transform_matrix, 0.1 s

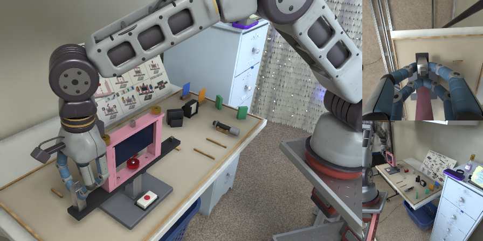R 969 33 976, 2 -1 -100, 60 -80 2, 14, tips 18 -15 146, 18 16 146, -18 7 143, -18 -5 143. Base. Camera 940 519 1429, -28 -80 -52, -96 28 7
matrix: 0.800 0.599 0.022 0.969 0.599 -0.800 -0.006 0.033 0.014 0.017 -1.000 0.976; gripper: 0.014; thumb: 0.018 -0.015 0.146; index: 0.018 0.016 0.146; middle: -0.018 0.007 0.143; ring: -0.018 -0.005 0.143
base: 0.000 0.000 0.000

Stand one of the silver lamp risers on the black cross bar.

matrix: 0.800 0.599 0.023 0.969 0.600 -0.800 -0.005 0.034 0.015 0.018 -1.000 0.976; gripper: 0.001; thumb: 0.018 -0.014 0.146; index: 0.018 0.015 0.146; middle: -0.018 0.006 0.143; ring: -0.018 -0.004 0.143
